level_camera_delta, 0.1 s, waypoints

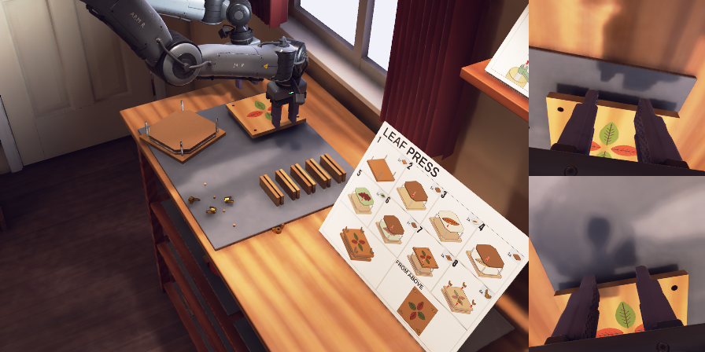R 59 947 1339, -3 100 6, -88 0 -48, 40. L -47 948 1533, 9 98 -16, 88 0 48, 40. Base. Camera 1024, 0 65 76, 100 -1 0

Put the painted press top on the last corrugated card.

R500502501500501500500 L501503498501500501500 B500500500
